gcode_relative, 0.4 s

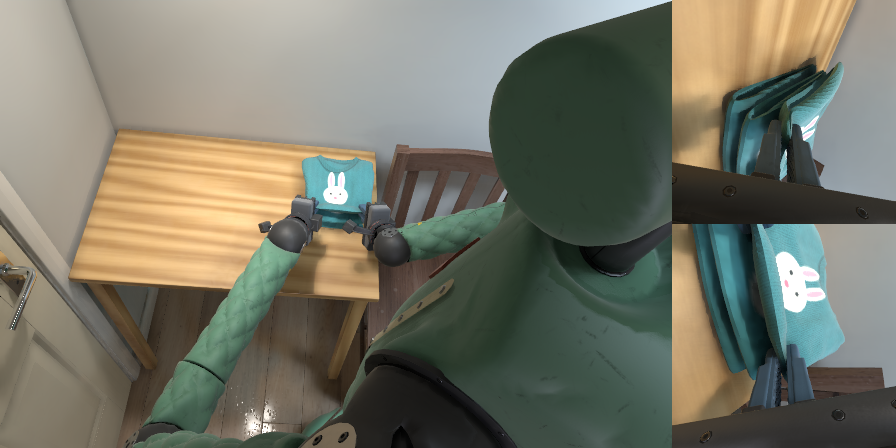R 446 -394 59, 69 -49 -53, 35 -42 84, 8. L 547 -313 61, 27 -81 -52, 35 -42 84, 8. Base. Camera 124 298 1139, 27 -47 -84, -77 -63 11

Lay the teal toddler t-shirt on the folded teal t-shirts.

T1 G91 G1 X2.6 Y-2.9 Z6.8 A0.0 B0.0 C0.0 S32.3
T2 G91 G1 X3.1 Y-2.3 Z6.2 A0.0 B0.0 C0.0 S31.9
